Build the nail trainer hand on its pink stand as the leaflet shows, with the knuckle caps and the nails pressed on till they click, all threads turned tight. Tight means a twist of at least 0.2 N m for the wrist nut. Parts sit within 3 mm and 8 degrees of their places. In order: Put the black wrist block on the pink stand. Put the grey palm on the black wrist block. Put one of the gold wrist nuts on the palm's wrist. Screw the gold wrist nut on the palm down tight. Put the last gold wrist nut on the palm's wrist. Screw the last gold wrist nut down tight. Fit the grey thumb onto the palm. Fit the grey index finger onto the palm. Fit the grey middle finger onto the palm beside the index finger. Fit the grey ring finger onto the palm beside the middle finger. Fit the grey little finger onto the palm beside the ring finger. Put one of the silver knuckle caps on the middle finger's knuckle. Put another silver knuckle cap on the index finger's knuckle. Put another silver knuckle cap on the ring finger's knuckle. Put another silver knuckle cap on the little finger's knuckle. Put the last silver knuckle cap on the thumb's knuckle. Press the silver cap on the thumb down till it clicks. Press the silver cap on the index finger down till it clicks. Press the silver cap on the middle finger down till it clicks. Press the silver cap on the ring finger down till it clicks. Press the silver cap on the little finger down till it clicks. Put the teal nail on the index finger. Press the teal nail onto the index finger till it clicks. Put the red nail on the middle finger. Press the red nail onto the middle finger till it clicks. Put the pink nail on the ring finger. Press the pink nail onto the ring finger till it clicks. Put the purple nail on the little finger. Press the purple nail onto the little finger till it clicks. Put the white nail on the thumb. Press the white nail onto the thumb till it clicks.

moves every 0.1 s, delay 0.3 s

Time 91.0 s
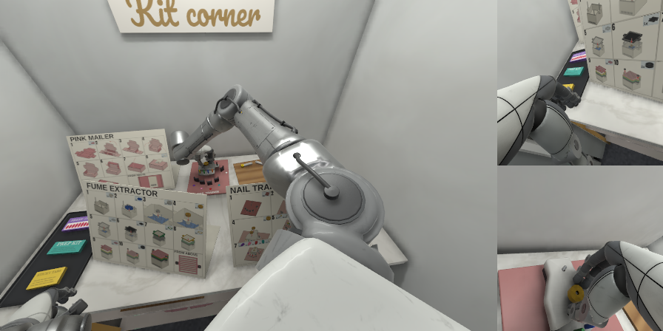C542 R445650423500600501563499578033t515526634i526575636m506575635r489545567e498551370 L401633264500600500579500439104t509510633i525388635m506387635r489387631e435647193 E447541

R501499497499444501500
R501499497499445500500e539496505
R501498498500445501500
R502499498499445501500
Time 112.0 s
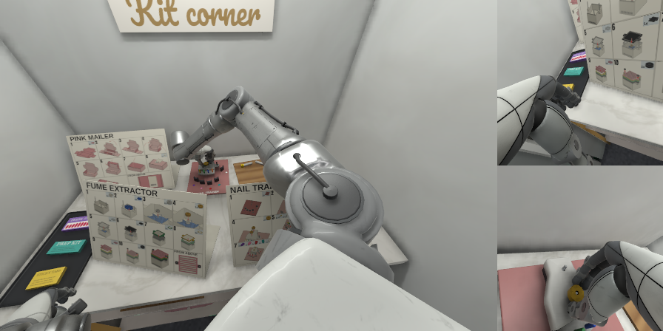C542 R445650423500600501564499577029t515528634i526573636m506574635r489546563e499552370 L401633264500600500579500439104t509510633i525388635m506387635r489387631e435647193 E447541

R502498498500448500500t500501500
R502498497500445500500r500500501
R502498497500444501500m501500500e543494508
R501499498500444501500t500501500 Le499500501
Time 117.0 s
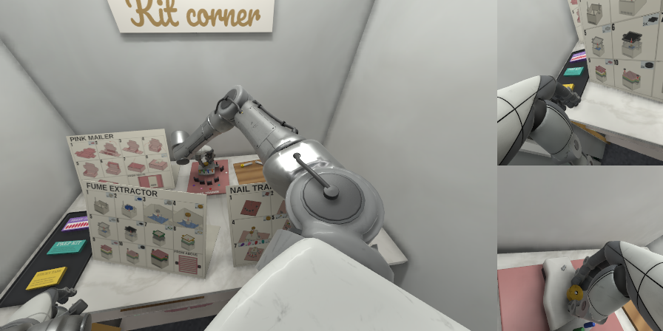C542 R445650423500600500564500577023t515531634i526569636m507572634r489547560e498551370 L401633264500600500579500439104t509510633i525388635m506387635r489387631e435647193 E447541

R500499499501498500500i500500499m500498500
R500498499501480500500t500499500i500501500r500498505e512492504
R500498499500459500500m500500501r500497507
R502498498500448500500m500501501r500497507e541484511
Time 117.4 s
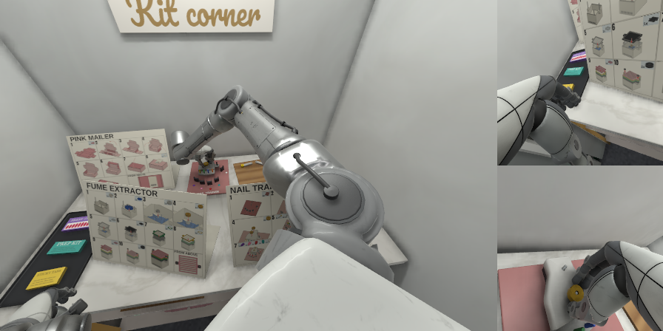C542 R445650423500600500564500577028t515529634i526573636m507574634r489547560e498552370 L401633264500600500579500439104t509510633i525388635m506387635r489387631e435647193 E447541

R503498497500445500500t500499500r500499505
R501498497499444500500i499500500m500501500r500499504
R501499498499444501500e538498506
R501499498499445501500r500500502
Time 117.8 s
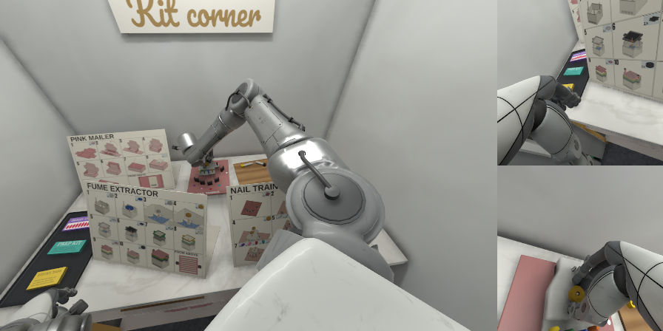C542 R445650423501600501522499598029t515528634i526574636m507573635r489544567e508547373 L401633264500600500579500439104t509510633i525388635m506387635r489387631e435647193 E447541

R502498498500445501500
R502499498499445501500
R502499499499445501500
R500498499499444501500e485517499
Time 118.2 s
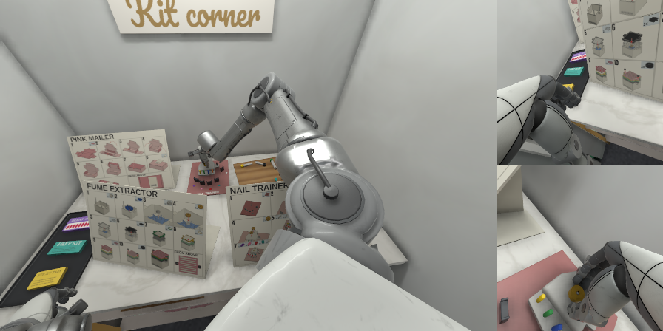C542 R445651423501600501445500583030t515527634i525574636m507574635r489543571e523545375 L400634264500600500579500439104t509510633i525388635m506387635r489387631e435647192 E447541

R500498499499447501500e483535499 Le497501504
R504500498499465500500
R504499498499486500500
R502498497499497500500
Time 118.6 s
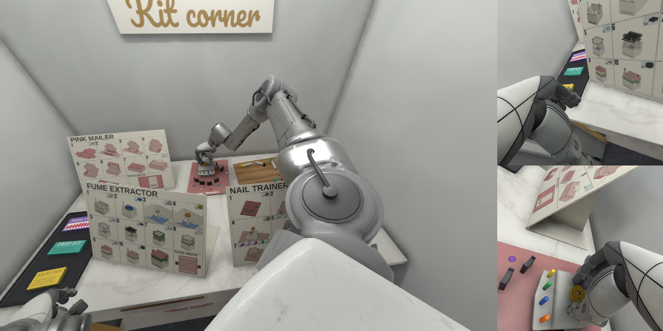C542 R444650423500600502402500518030t515527634i525574636m507574635r489544571e523547376 L400633264500600500579500439104t509510633i525388635m506387635r489387631e435647192 E447541

Rt500501500i500498499m500499500
Rt501504500i500494499m500496500
Ri500495500m500495500
Rt501504500m500495500
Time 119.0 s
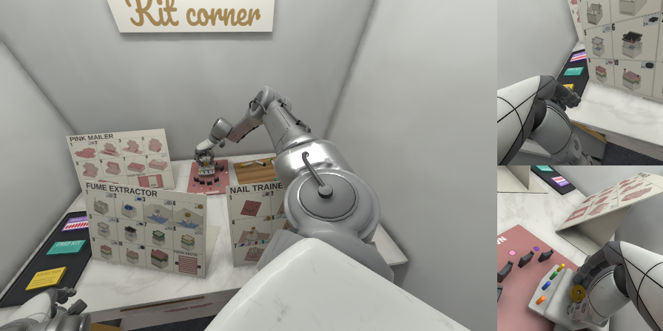C542 R446650422500600501401500487030t515527634i525574636m507574635r489544571e521553375 L400633264500600500579500439104t509510633i525388635m506387635r489387631e435647192 E447541

R501499499t500503500i500496500m500501500
Rt500503501i500495500
Ri500499500
Rt501504500
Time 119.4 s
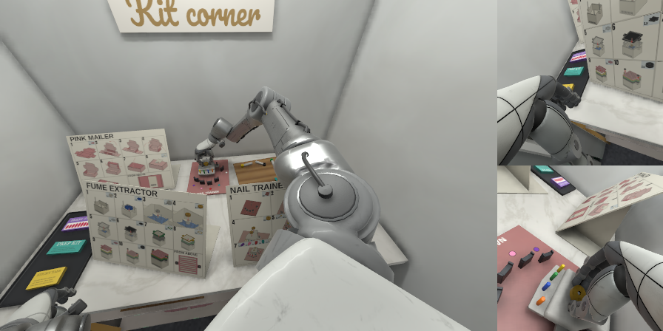C542 R445650422500600501401500487023t515531634i525569635m507571636r489544571e521553375 L400633264500600500579500439104t509510633i525388635m506387635r489387631e435647193 E447541

Rt500504499i499496499m500497499
Rt501508497i499493498m500495498r500500497
R500499498500502500500t500505498m500496499
R500499499500520500500t500506498m500496499r500500497e514497501
R500499499500541500500t500508498r500500497
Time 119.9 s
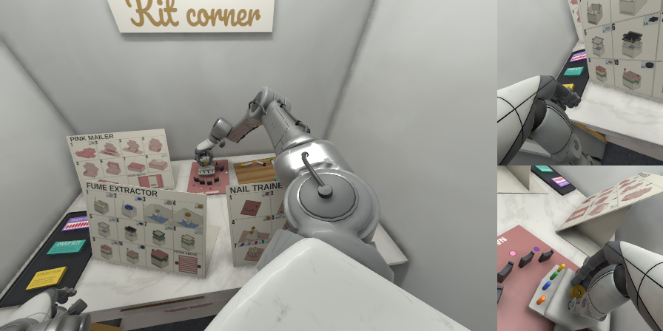C542 R446650423500600501401500487020t516534635i526569636m507573635r489544571e521553375 L400633264500600500579500439104t509510633i525388635m506387635r489387631e435647193 E447541

R500498499501552501500t501510497i499494498m500496499r500500497
R500498499501555501500t501512496i499493498r500500497
R499498499501555501500t501513496m499495498r500501497e487482498
R500498500501555500500t501513496i498492498m499494498r500501497e487498499
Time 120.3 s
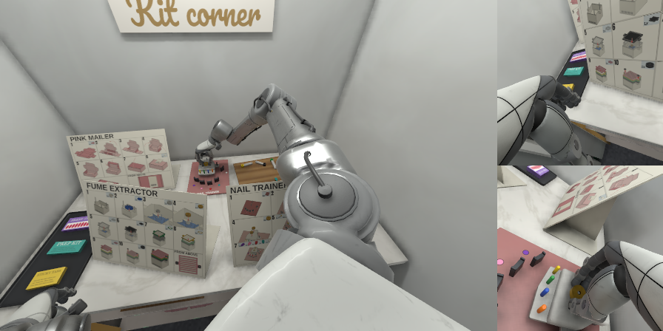C542 R445650423500600500401500516019t516534634i526567635m507571635r489544567e526550376 L401633264500600500579500439104t509510633i525388635m506387635r489387631e435647193 E447541

R501498499500555499500t501514496m500496498r500501497e486510499
R501498499500556499500t501515496m500497499 Le500500501
R501499499501555499500t501514496r500501498
R501498499501555498500t501514496
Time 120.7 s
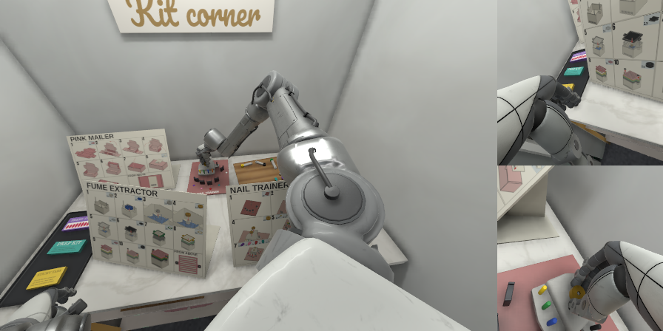C542 R445650423498600500442499581018t516533634i526566635m506569634r489545563e524544375 L400633264500600500579500439104t509510633i525388635m506387635r489387631e435647193 E447541

R502498499500555498500t501514496r499501499
R502499499500553499500t501514496e451518486
R502499498501535499500t501514495
R502498498501514498500t501513497i499494498m500498500r500501500
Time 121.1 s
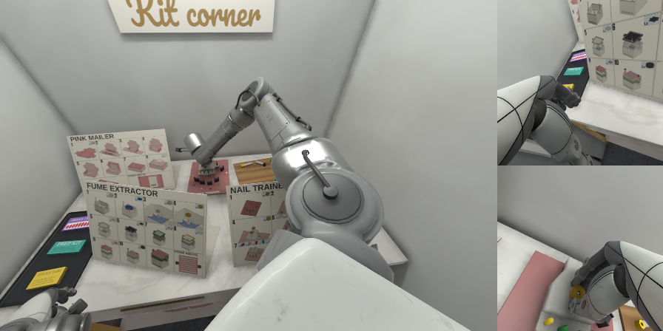C542 R445650423498600500518500598018t516534634i526566636m506570634r489546561e512548374 L401633264500600500579500439104t509510633i525388635m506387635r489387631e435647193 E447541

R503498498t500511497i499495498m500499500
Rt501512497i498494498
Rt501511497
Rt500504499i499498500
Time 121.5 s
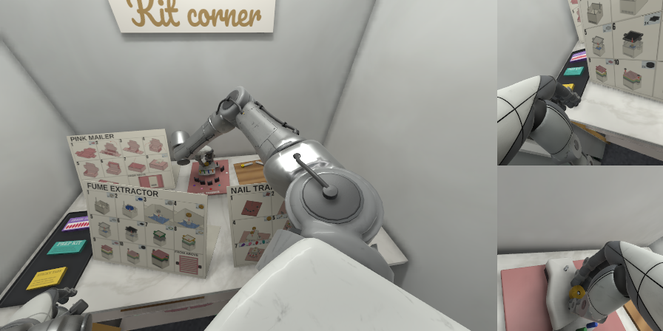C542 R445651423499600501564500577018t516534634i526566636m506569635r488546560e499552370 L401634264500600500579500439104t509510633i525388635m506387635r489387631e436647192 E447541

Rt500499500i501500500m500500499
Ri500501500m500501500
Rt500499500
Ri499500500m500502501
Rt500499499i500502499m500503500
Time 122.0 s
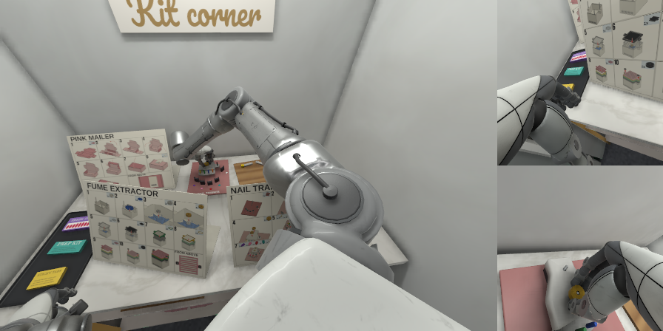C542 R445650423500600501564499576020t516532634i527567636m506569635r489547560e499553370 L401633264500600500579500439104t509510633i525388635m506387635r489387631e436647192 E447541

Rt499497499i500506499m500505500r500499503
Rt499496499i499507499r500499505
Rt500497500i499504500m500501500r500499506
R500498498500498500500r500499506
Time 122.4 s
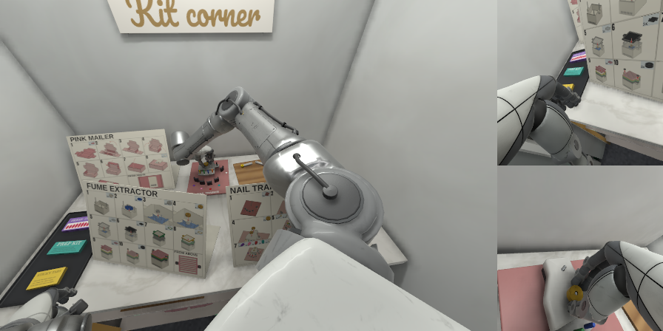C542 R445650423500600501564499577024t515530634i527569636m506571635r489547560e498553370 L401633264500600500579500439104t509510633i525388635m506387635r489387631e435647193 E447541

R500498499500480500500t500500501r500499505
R500498499500459500500r501498504
R502498498500448500500t500501500e542485511
R502498497500446501500m500500501
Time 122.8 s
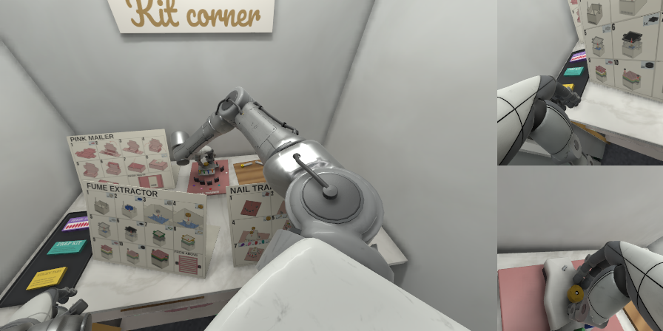C542 R445651423500600501563499577032t515526634i526575635m506574635r489545567e499553370 L401633264500600500579500439104t509510633i525388635m506387635r489387631e435647192 E447541

R502499498499445501500
R501499498499445500500e539497505
R502499498500445501500
R501498498500445501500
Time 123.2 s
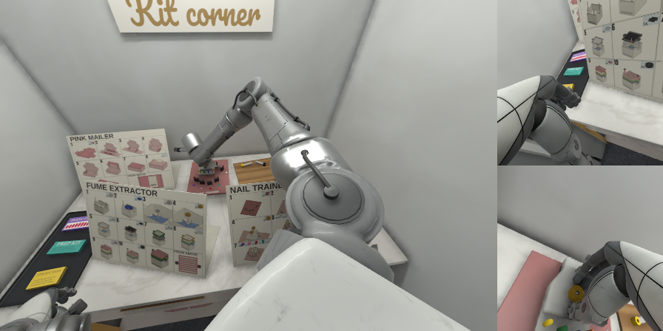C542 R445650423501600501502499600031t515527634i526575635m506574635r490544571e514547374 L401633264500600500579500439104t509510633i525388635m506387635r489387631e435647193 E447541

R502499499499445501500
R501498499499447501500
R501498498499465501500e488502499
R501498499499485501500
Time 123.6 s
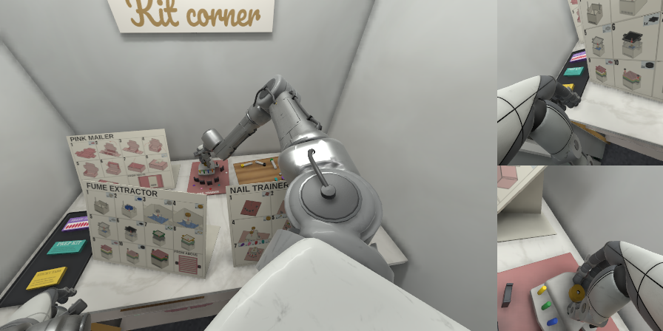C542 R445650422501600501430500572031t515527634i526575635m506574636r490544571e527546376 L400633264500600500579500439104t509510633i525388635m506387635r489387631e435647193 E447541

hold
Rt500501500m500498499
R501498498t501504500i500496500m500494499
Rm500495500
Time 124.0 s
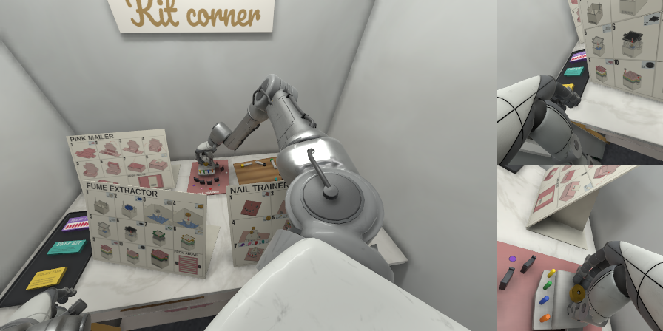C542 R445650422500600501404500528031t515527634i526575635m506574636r490544571e525545375 L400633264500600500579500439104t509510633i525388635m506387635r489387631e435647192 E447541

Rt501504500i500496500m500499500
Rt500503500i500496500m500501500
Rt500503500i500496500
Rt500503500i500498500
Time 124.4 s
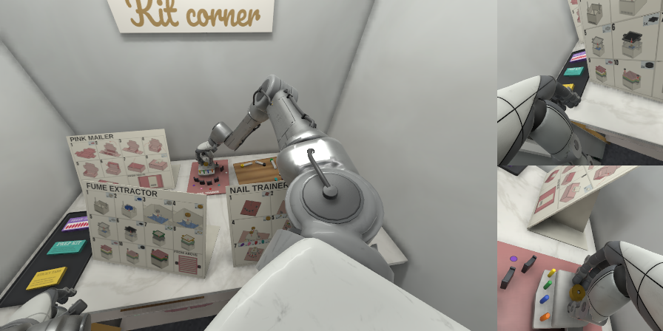C542 R445650422500600500404500528025t515530634i526572635m506571635r490544571e524545375 L400633264500600500579500439104t509510633i525388635m506387635r489387631e435647193 E447541

Rm500498499
Rt501515495i499492497m500492497r500500498
Rt503527489i498486495m500486494r500500497
R500499499501503500500t503532486i497483494m500484493
R500499499501520500500t502525490i497486496m500487495r500500497
R500498499500540500500t503528488i497484495m499485494r500500497
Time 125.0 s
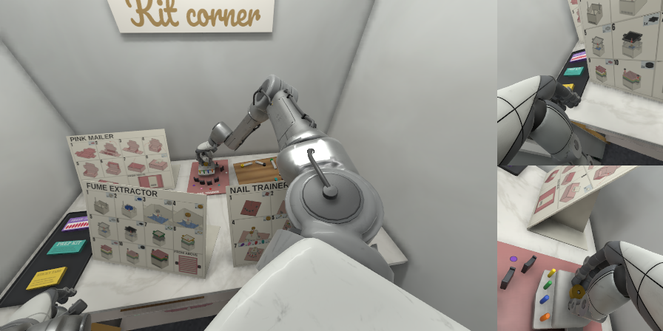C542 R445650422500600500404500528020t516534634i526569635m506571635r490544571e525545375 L400633264500600500579500439104t509510633i525388635m506387635r489387631e435647193 E447541

R500498499500551500500t503532486i497484494m499483493r500500497
R500499500500554500500t504534484i497483493m499482492r500500497
R501499500501555500500t504534484r500501497e476503498
R502498500501552499500t504534484i498484494r500501497 Le499500500
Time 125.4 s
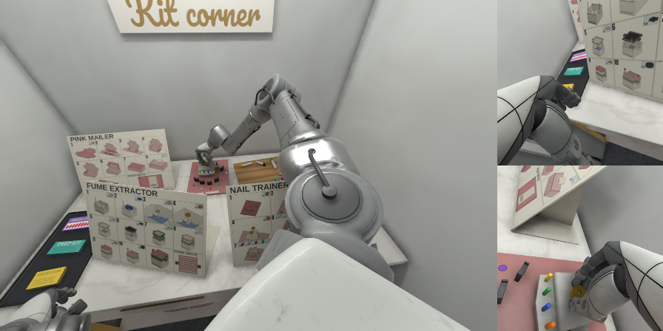C542 R445650422500600500416500554016t516536633i525567635m507570635r490544566e527545376 L400633264500600500579500439104t509510633i525388635m506387635r489387631e435647193 E447541

R502498499501534499500t504534484
R503498499501514499500t504534484i497485494r499501498
Rt504534484m497481492
Rt504534484r499501499
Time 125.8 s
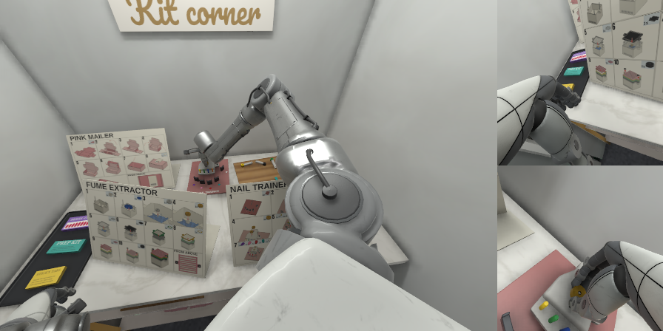C542 R445650422499600500478500597016t516536633i526566634m508570635r490544563e521546375 L401633264500600500579500439104t509510633i525388635m506387635r489387631e435647193 E447541

R504499500500501499500t504534484r500501499
R503499500500512499500t504534484
R503498500500524499500t504534484
R503498500500520499500t504534484
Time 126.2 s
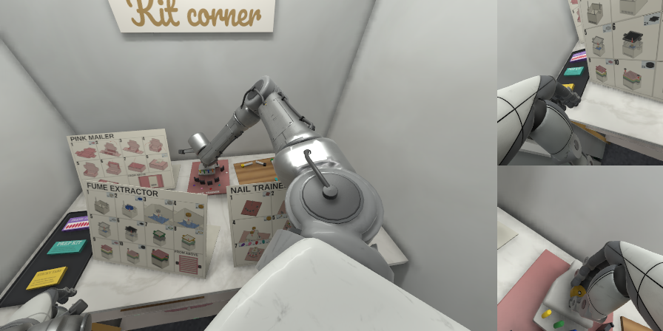C542 R445650422499600501490499599016t516536633i526565634m507571635r489545561e518546375 L401633264500600500579500439104t509510633i525388635m506387635r489387631e436647192 E447541

R503499499501509499500t503534484m501483492
Rt503534484i496483494
Rt503534484
R503499500500501500500t503534484
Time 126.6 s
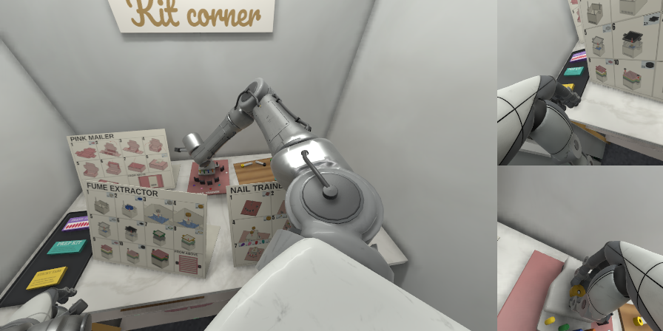C542 R445650422499600500512500599015t516536633i527566635m505569635r489546560e513548374 L401633264500600500579500439104t509510633i525388635m506387635r489387631e436647193 E447541

R502499500500512500500t503534484
R502499500500524500500t503534484
R502499499500520499500t504534484
R502499499500509499500t504534484
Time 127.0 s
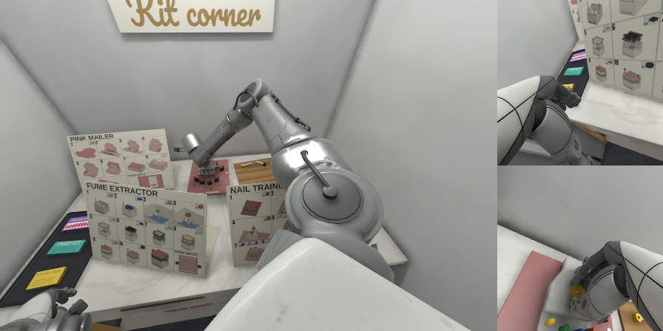C542 R445650422499600501514499599015t516536633i527567635m507569635r489546560e513548374 L401633264500600500579500439104t509510633i525388635m506387635r489387631e435647193 E447541

Rt504534484
Rt504534484
R503499499500502500500t504534484
R503499499500513500500t504534484
